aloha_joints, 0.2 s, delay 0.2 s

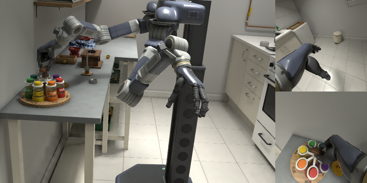R joints -16 77 -61 53 28 -83 80, 612 152 155, 7 23 -97, 96 -27 0, 9, tips 14 29 125, 15 60 126, 7 45 62, -10 43 56, -22 42 50. L joints 51 44 49 119 -30 -93 13, 63 646 185, 24 34 -91, 64 -76 -12, 96, tips 15 12 123, 21 -106 124, 4 -106 125, -13 -107 122, -28 -104 102. Torso joints 588. Base. Camera 289 1512 546, -8 -94 -34, -100 6 7
[0.886, 0.760, 0.858, 2.082, -0.523, -1.621, 0.225, 1.00, 0.015, 0.012, 0.123, 0.021, -0.106, 0.124, 0.004, -0.106, 0.125, -0.013, -0.107, 0.122, -0.028, -0.104, 0.102, -0.283, 1.348, -1.072, 0.922, 0.493, -1.448, 1.403, 0.09, 0.014, 0.029, 0.125, 0.015, 0.060, 0.126, 0.007, 0.045, 0.062, -0.010, 0.043, 0.056, -0.022, 0.042, 0.050, 0.588, 0.000, 0.000, 0.000]

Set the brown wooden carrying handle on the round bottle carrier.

[0.886, 0.760, 0.858, 2.082, -0.523, -1.621, 0.225, 1.00, 0.015, 0.012, 0.123, 0.021, -0.106, 0.124, 0.004, -0.106, 0.125, -0.013, -0.107, 0.122, -0.028, -0.104, 0.102, -0.283, 1.349, -1.072, 0.924, 0.493, -1.450, 1.402, 0.11, 0.015, 0.027, 0.125, 0.015, 0.062, 0.126, 0.007, 0.045, 0.062, -0.010, 0.044, 0.055, -0.021, 0.041, 0.051, 0.588, 0.000, 0.000, 0.000]
